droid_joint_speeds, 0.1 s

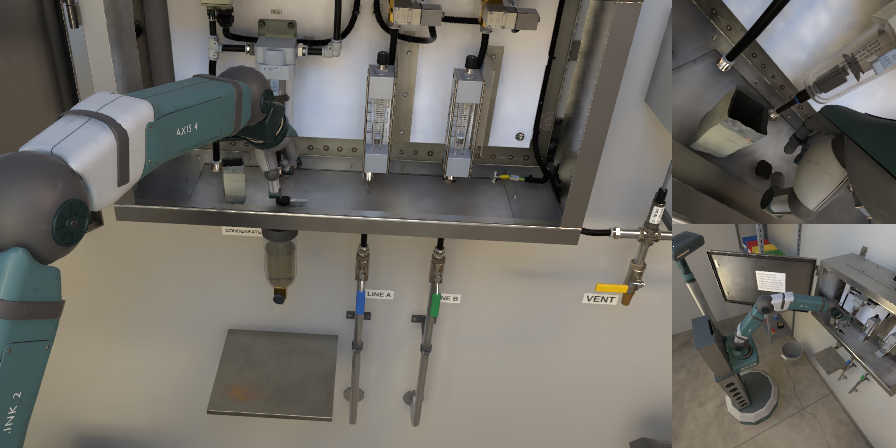R joints 21 28 73 38 -14, 691 -231 27, 2 -17 -99, 99 -16 5, 16, tips 17 25 107, 17 69 108, 6 44 74. Torso joints 548. Camera -242 -345 584, 83 3 -55, 5 -100 3

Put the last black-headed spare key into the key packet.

[0.00, 0.04, 0.00, 0.02, 0.01, 0.79, 0.004, -0.005, -0.013, 0.000, 0.000, 0.000, 0.000, 0.000, 0.000, 0.000]
